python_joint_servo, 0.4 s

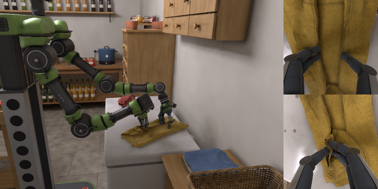R joints -2 18 97 56 -109 88, 572 -86 899, 17 25 -95, 37 -91 -18, 0, tips 0 -6 146, 12 4 147, -12 4 148. L joints -17 46 48 31 -69 123, 729 -28 871, 3 2 -100, 36 -93 -1, 50, tips 0 34 146, 12 -33 146, -12 -33 147. Torso joints 597. Base. Camera 392 -1189 1484, 14 94 -32, 99 -15 1
right.servo_j([-0.030, 0.307, 1.691, 0.977, -1.907, 1.534])
right.gripper.move(0.000)
right.move_thumb(0.000, -0.006, 0.146)
right.move_index(0.012, 0.004, 0.147)
right.move_middle(-0.012, 0.004, 0.148)
left.servo_j([-0.297, 0.810, 0.839, 0.542, -1.208, 2.144])
left.gripper.move(0.050)
left.move_thumb(0.000, 0.034, 0.146)
left.move_index(0.012, -0.033, 0.146)
left.move_middle(-0.012, -0.033, 0.147)
torso.move(0.597)
base.move(0.000, 0.000, 0.000)

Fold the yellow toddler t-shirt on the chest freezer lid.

right.servo_j([0.058, 0.320, 1.564, 1.215, -1.892, 1.504])
right.move_thumb(0.000, 0.023, 0.128)
right.move_index(0.012, -0.017, 0.135)
right.move_middle(-0.012, -0.022, 0.134)
left.servo_j([-0.297, 0.810, 0.837, 0.542, -1.207, 2.144])
left.gripper.move(0.051)
left.move_thumb(0.000, 0.035, 0.146)
